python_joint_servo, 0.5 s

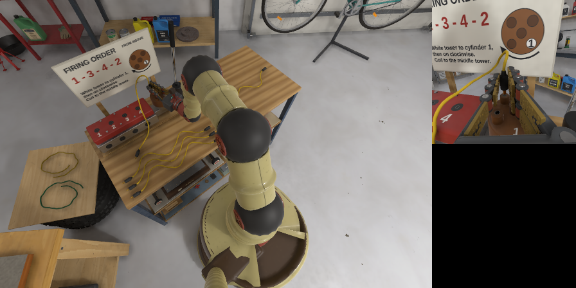R joints 13 35 52 74 151 73 9, 821 -51 193, 97 25 0, 25 -97 1, 15. Torso joints 267. Base. Camera 31 149 960, 37 -30 -88, -62 -79 0
arm.servo_j([0.227, 0.613, 0.901, 1.289, 2.642, 1.277, 0.151])
arm.gripper.move(0.015)
torso.move(0.267)
base.move(0.000, 0.000, 0.000)

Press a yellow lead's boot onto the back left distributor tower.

arm.servo_j([0.226, 0.637, 0.903, 1.273, 2.646, 1.284, 0.147])
arm.gripper.move(0.000)
